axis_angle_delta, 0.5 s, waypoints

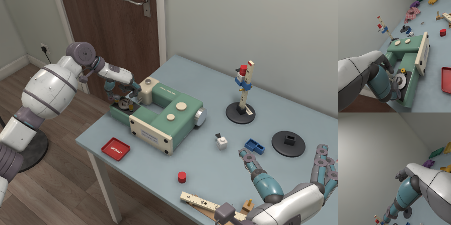R 710 -155 450, 87 47 -15, 49 -86 13, 119, tips 21 -14 152, 30 130 154, 6 130 155. L 907 482 108, 3 -3 -100, -70 71 -4, 18, tips 24 -32 133, 25 -85 135, 9 -54 93. Base. Camera 314 -179 931, 55 41 -72, 58 -82 -2

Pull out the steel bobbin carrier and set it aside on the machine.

right position: 0.0 0.0 0.0
left position: -0.1 0.0 -2.6; thumb: 0.0 0.0 0.0; index: 0.0 0.0 0.0; middle: 0.0 0.0 0.0
